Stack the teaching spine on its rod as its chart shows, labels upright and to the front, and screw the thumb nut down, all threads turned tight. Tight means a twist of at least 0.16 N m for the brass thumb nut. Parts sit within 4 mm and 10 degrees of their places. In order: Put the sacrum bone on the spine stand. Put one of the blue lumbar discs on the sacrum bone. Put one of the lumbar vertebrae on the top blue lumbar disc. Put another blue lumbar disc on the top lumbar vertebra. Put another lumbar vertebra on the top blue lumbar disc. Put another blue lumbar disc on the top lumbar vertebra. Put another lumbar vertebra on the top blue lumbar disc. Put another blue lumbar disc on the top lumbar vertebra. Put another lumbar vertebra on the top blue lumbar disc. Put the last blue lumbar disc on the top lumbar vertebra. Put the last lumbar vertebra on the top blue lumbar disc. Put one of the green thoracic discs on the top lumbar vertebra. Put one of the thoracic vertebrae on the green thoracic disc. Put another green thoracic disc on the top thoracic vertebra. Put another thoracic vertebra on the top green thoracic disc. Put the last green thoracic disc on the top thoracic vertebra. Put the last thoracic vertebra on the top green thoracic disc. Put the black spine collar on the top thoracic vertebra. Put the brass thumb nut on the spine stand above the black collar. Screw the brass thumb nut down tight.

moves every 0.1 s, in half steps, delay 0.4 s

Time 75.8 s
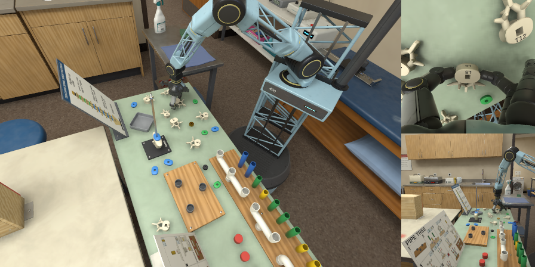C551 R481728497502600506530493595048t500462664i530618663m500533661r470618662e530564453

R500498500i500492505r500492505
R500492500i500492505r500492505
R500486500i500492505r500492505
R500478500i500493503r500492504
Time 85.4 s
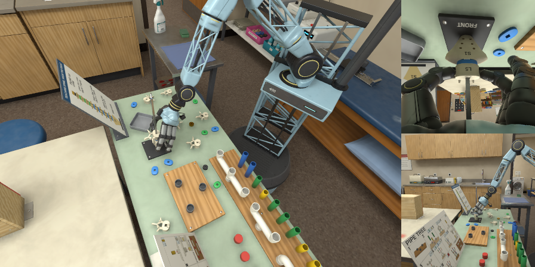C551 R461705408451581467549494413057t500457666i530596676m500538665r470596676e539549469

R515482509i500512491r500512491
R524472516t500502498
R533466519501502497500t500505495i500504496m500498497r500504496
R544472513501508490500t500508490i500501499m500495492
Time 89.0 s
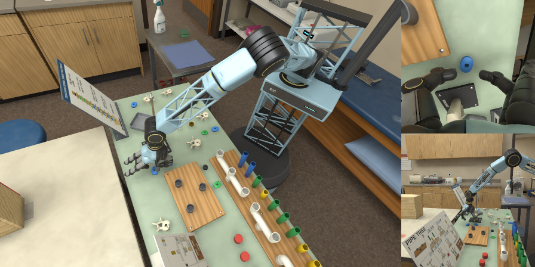C551 R461722372490599498403489479044t500465658i530622659m500533660r470625657e553579394

R502512499t500503500i500502498m500498500
R500508500t500507500m500495500
R500506500
Ri500503497m500495500
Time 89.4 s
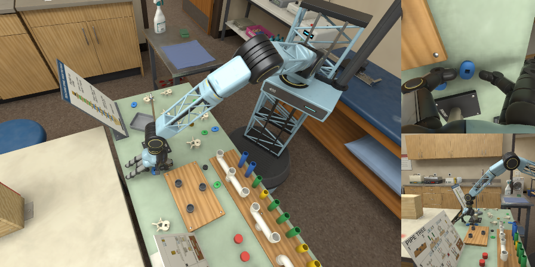C551 R461729372490599498403489480044t500465658i530622659m500533660r470625657e551583393

Rt500503501m500495500
Rt500502501m500495500
Rt500502501m500495500
Rt500503500m500495500
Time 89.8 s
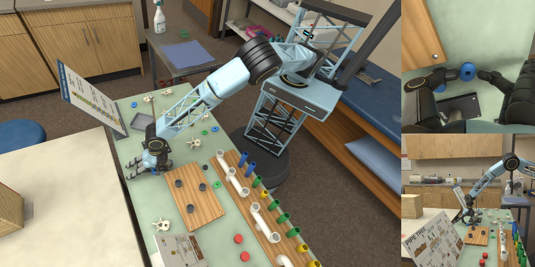C551 R461730372490599498403490479033t500471657i530621660m500527660r470625657e551584393

Rt500499500m500498499r500499501
Rt500501499i500500499m500496498r500494505
Ri500496503r500493506
Rt500503499i500494504m500495498r500493506
Ri500496503r500492506
Ri500499501r500492506
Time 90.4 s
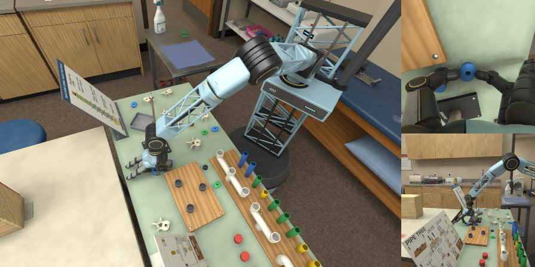C551 R461730372490599498403489479028t500472657i530620661m500523660r470624658e551584393

Ri500501499r500492506
R501502502r500492505
R501496502
R500488500t500502500i500497502
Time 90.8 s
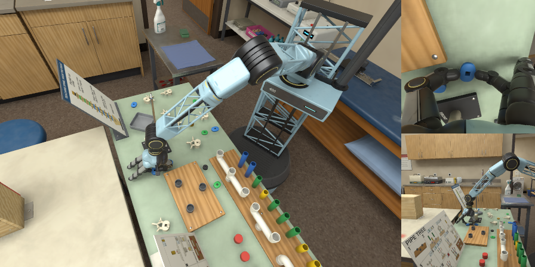C551 R461730372490599498403489479028t500472657i530610669m500523660r470616665e551584393

R500478500t500503500i500495503r500495503
R500470500m500495499r500494503
R500454500
R500440500500498500500t500503499i500497502
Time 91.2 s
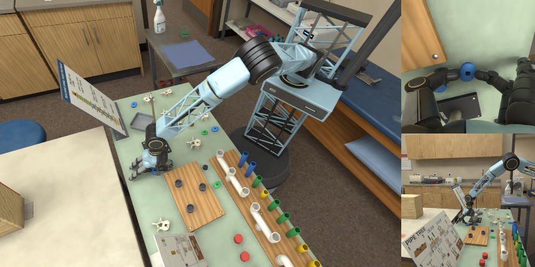C551 R461729372489599498403489480027t500472657i530611668m500523659r470606671e551583393

R499424503500496500500
R499412506500494500500
R499396510501490497500e527438516
R500386514501488497500
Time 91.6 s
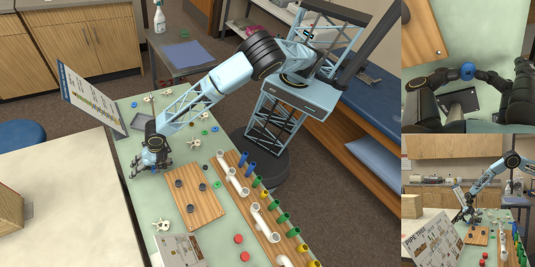C551 R461719372489599498403489479026t500473658i530606671m500522660r470600674e554576394

R501380516502488499500
R498380523502486499500
R498378527502484499500
R500380533502484499500
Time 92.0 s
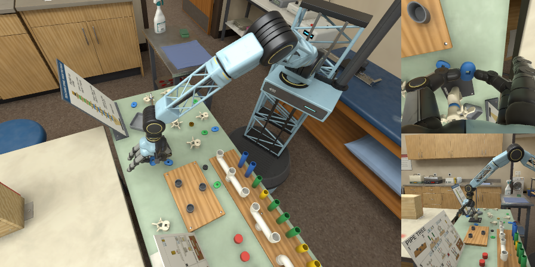C551 R461698374490599497405489472026t500473658i530604672m500522660r470600674e559563399

R500380538499486498500
R499382539499486498500e528446544
R497384544502484499500
R500386548502484499500
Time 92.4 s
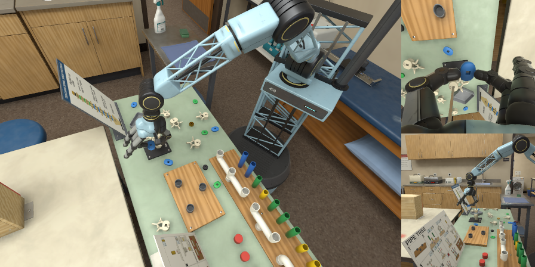C551 R461671380490599496408489462026t500473658i530604672m500522660r470600674e566547408

R500392552502486499500
R499402555502488499500
R499414550502492499500
R498426549502494499500
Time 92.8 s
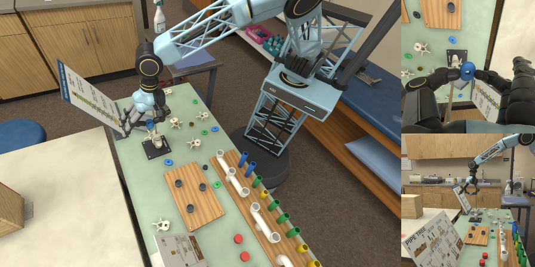C551 R461646389490599495413489451026t500473658i530604672m500522660r470600674e572535418

R499440543499494498500
R500452540499496498500
R499470536502498499500
R499488529
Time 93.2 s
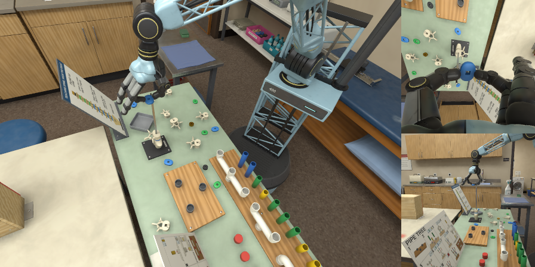C551 R461629399491599495417489446026t500473658i530604672m500522660r470600674e576527427

R500498514
hold
hold
hold
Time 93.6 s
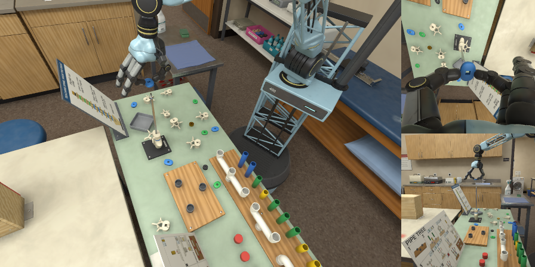C551 R461620408491599494418489443026t500473658i530604672m500522660r470600674e578525432

hold
hold
R501520502
R499540503500502500500
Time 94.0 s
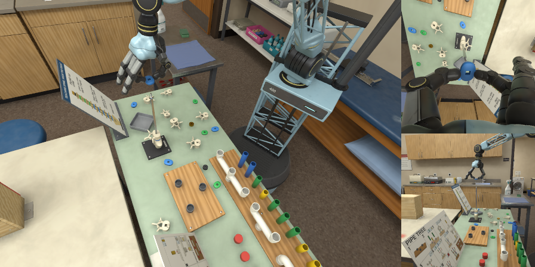C551 R461620409491599495418490443026t500473658i530604672m500522660r470600674e578525432

R498548501
R500546500
R500538500
R500530500e496506490
